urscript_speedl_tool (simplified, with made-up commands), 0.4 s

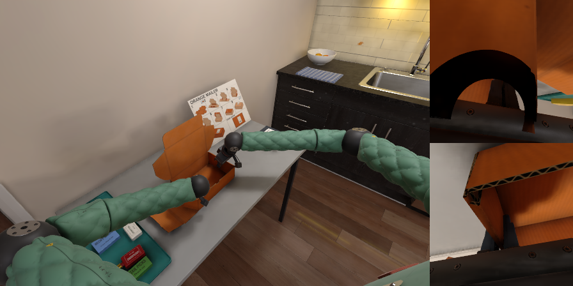R -4 778 832, -32 91 28, -66 0 -75, 8. L -192 777 654, -50 72 48, -69 0 -72, 2. Base. Camera 816, -2 61 79, 100 4 0

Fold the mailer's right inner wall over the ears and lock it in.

right: speedl(in_tool([0.010, 0.002, 0.021, 0.00, 0.00, -0.01]), a=5)
right: rq_move(238)
left: speedl(in_tool([0.000, 0.000, -0.001, 0.00, 0.00, 0.00]), a=5)
left: rq_move(255)
set_base([0.000, 0.000, 0.000])
